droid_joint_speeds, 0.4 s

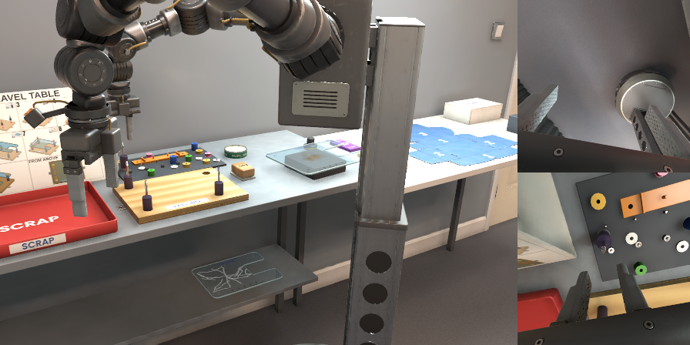R joints 94 9 -122 56 -65 21 9, 652 -189 978, 0 0 -100, -75 -66 0, 34. L joints -31 120 16 118 -62 14 134, 396 494 1103, 0 0 -100, 0 -100 0, 110. Torso joints 845. Base. Camera 7 1233 1453, 14 -92 -36, -99 -16 2

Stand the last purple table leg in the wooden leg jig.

[-0.01, 0.01, -0.06, -0.14, 0.01, 0.09, -0.13, 0.69, 0.00, 0.00, 0.00, 0.00, 0.00, 0.00, 0.00, 0.00, 0.000, 0.000, 0.000, 0.000]
